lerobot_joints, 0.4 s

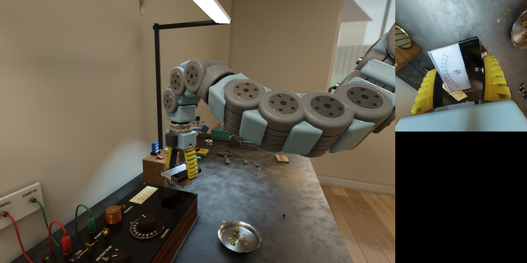R joints -16 9 -31 24 -65 -40 81, 519 314 137, 0 0 -100, -94 -34 0, 75. Torso joints 366. Base. Camera -16 543 415, 86 -45 -24, -47 -88 1
{"j1.pos": -15.8, "j2.pos": 8.9, "j3.pos": -31.3, "j4.pos": 23.7, "j5.pos": -65.0, "j6.pos": -39.7, "j7.pos": 80.6, "grip.pos": 82, "t1.pos": 366.2, "forward.pos": 0.0, "left.pos": 0.0, "turn_left.pos": 0.0}

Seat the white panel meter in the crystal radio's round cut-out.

{"j1.pos": -15.9, "j2.pos": 8.9, "j3.pos": -31.3, "j4.pos": 23.8, "j5.pos": -65.1, "j6.pos": -39.7, "j7.pos": 80.4, "grip.pos": 71, "t1.pos": 366.2, "forward.pos": 56.6, "left.pos": -63.3, "turn_left.pos": 12.5}
